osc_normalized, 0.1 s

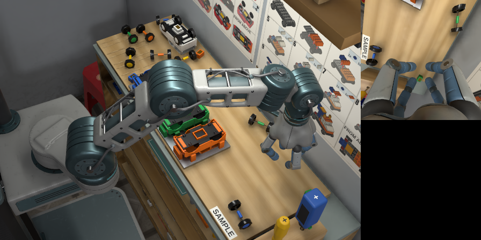R 595 -300 142, 6 1 -100, 95 -31 5, 38, tips 0 -29 157, 29 0 158, 0 28 157, -29 0 157. Base. Camera 51 -813 1135, 26 57 -78, 91 -42 0

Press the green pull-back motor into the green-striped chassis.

[0.062, -0.130, -0.046, -0.014, -0.007, 0.118, 0.53, 0.000, 0.000, 0.000, 0.000, 0.000, 0.000, 0.000, 0.000, 0.000, 0.000, 0.000, 0.000, 0.000, 0.000, 0.000]
